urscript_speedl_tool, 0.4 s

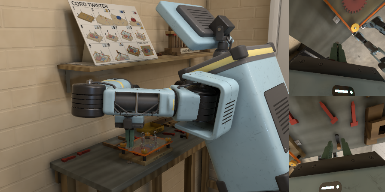R 194 477 1479, 0 100 0, 65 0 76, 28. L -62 427 1104, 0 100 -1, 99 0 -15, 3. Base. Camera 540, 0 21 98, 100 1 0

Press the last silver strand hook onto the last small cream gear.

speedl(in_tool([0.000, 0.000, 0.000, 0.00, 0.00, 0.00]), a=5) # right
rq_move(188) # right
speedl(in_tool([0.224, 0.113, -0.012, 0.00, 0.00, 0.00]), a=5) # left
rq_move(255) # left
set_base([0.000, 0.000, 0.000])
